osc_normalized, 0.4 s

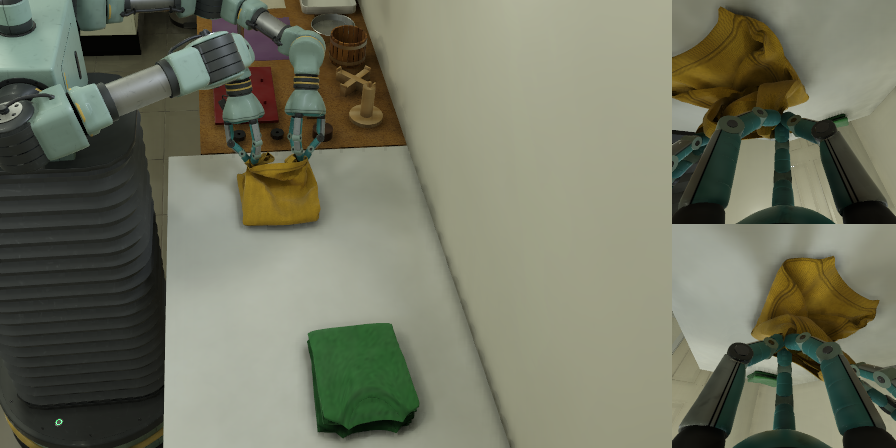R 447 71 898, 12 -43 -90, 99 2 13, 2, tips 0 -8 148, 8 4 147, -9 6 148. L 570 61 907, -8 -60 -80, 100 -3 -7, 2, tips 0 4 147, 11 -7 144, -8 -7 148. Base. Camera 387 -1233 1995, 15 69 -71, 99 -14 6

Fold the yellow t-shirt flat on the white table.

[0.000, 0.000, 0.000, 0.000, 0.000, 0.000, 0.80, 0.000, 0.000, 0.000, 0.000, 0.000, 0.000, 0.000, 0.000, 0.000, 0.000, 0.000, 0.000, 0.000, 0.000, 0.000, 0.89, 0.000, 0.000, 0.000, 0.000, 0.000, 0.000, 0.000, 0.000, 0.000, 0.000, 0.000, 0.000]
